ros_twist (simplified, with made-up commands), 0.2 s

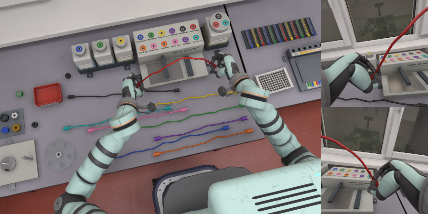R 520 -95 919, 42 52 -74, 89 -39 23, 0, tips 15 32 90, 15 46 91, 5 38 52. L 522 141 877, 35 -54 -76, -92 -34 -18, 0, tips 14 -32 90, 16 -47 91, 5 -37 52. Base. Camera 187 151 1801, 25 -6 -97, -22 -98 0

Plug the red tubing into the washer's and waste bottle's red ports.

right_twist: {linear: {x: 0.100, y: 0.003, z: 0.017}, angular: {x: 0.98, y: -0.07, z: -0.57}}
right_gripper: {position: 0.000}
right_thumb: {thumb_x: 0.000, thumb_y: 0.000, thumb_z: 0.000}
right_index: {index_x: 0.000, index_y: 0.000, index_z: 0.000}
right_middle: {middle_x: 0.000, middle_y: 0.000, middle_z: 0.000}
left_twist: {linear: {x: 0.098, y: -0.175, z: 0.013}, angular: {x: -0.96, y: -0.08, z: 0.43}}
left_gripper: {position: 0.000}
left_thumb: {thumb_x: 0.000, thumb_y: 0.000, thumb_z: 0.000}
left_index: {index_x: 0.000, index_y: 0.000, index_z: 0.000}
left_middle: {middle_x: 0.000, middle_y: 0.000, middle_z: 0.000}
cmd_vel: {linear: {x: 0.000, y: 0.000}, angular: {z: 0.00}}
